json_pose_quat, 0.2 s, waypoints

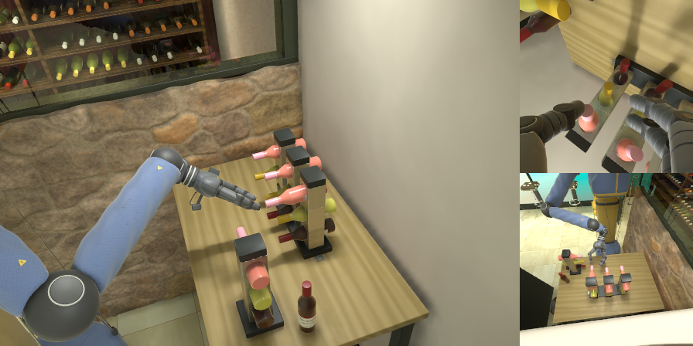R 869 -209 223, 78 -31 -54, -1 86 -50, 60, tips 0 -42 176, 15 41 178, -15 41 178. Base. Camera 692 -1069 1010, 19 77 -61, 95 -30 -8
{"arm": {"position": [0.869, -0.209, 0.223], "rotation": [0.416, -0.115, 0.871, -0.234], "gripper": 0.060, "thumb": [0.000, -0.042, 0.176], "index": [0.015, 0.041, 0.178], "middle": [-0.015, 0.041, 0.178]}, "base": [0.000, 0.000, 0.000]}

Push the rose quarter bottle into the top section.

{"arm": {"position": [0.871, -0.203, 0.218], "gripper": 0.061}}
